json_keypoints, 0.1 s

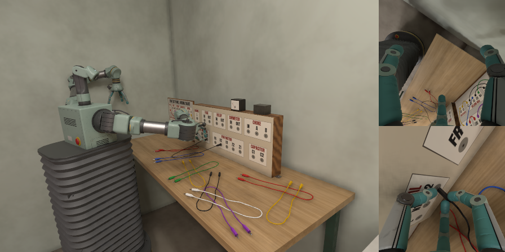R 599 -360 909, 62 -22 -75, -71 25 -66, 20, tips 0 -19 147, 12 14 144, -10 13 144. L 442 335 1151, 5 5 -100, 74 67 7, 142, tips 0 82 147, 71 -41 147, -71 -41 147. Base. Camera -492 -1162 1330, 74 63 -24, 63 -77 -6
{"right": {"points": [524.7, -334.3, 999.4, 613.1, -365.2, 921.8, 584.9, -355.3, 895.8], "thumb": [0.0, -18.5, 146.7], "index": [11.7, 14.3, 144.1], "middle": [-9.7, 13.2, 144.0]}, "left": {"points": [435.9, 329.4, 1270.9, 501.8, 389.6, 1156.8, 381.9, 281.1, 1145.5], "thumb": [0.0, 82.0, 146.6], "index": [71.1, -41.0, 146.5], "middle": [-71.1, -41.0, 146.5]}, "base": [0.0, 0.0, 0.000]}

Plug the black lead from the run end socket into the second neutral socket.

{"right": {"points": [512.2, -329.1, 1005.1, 601.9, -360.4, 928.9, 572.4, -350.1, 901.4], "thumb": [0.0, -18.8, 146.8], "index": [11.4, 16.4, 143.4], "middle": [-8.0, 16.2, 144.0]}, "left": {"points": [437.8, 331.1, 1269.2, 503.4, 391.1, 1154.9, 383.4, 282.6, 1144.0]}}
